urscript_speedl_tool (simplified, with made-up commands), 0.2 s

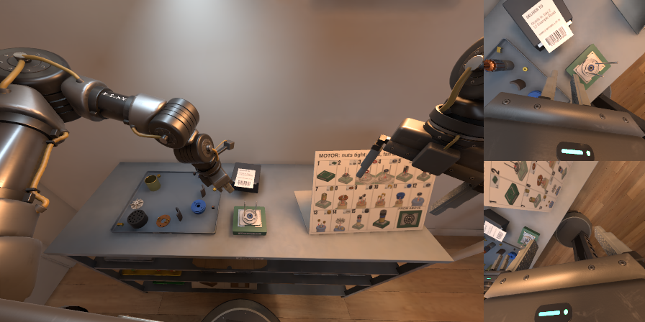R 299 248 196, 0 100 0, 70 0 -71, 110. L -49 437 351, 32 93 19, 54 -1 -84, 26. Base. Camera 588, 0 67 74, 100 0 0

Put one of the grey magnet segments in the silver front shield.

right: speedl(in_tool([0.000, 0.000, 0.000, 0.00, 0.00, 0.00]), a=5)
right: rq_move(0)
left: speedl(in_tool([-0.093, -0.169, 0.047, 0.33, -0.51, -1.11]), a=5)
left: rq_move(194)
set_base([0.000, 0.000, 0.00])
